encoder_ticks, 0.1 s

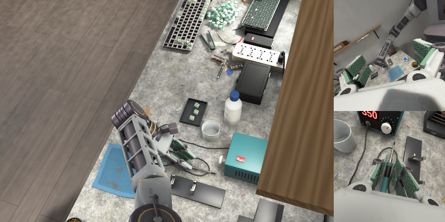R joints 58 49 -80 86 -143 100 130, 581 -444 35, 0 -66 -75, -100 0 -1, 25. L joints 24 30 -10 113 -60 83 -64, 458 81 397, -22 -97 -7, -95 23 -20, 112. Torso joints 351. Camera 105 -651 1032, 52 26 -81, 34 -94 -9
2703,2605,1135,3026,424,3190,3530,25,2316,2389,1932,3335,1367,2992,1319,112,351

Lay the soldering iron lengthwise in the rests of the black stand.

2703,2606,1136,3026,425,3190,3530,25,2316,2389,1932,3335,1367,2992,1320,112,352
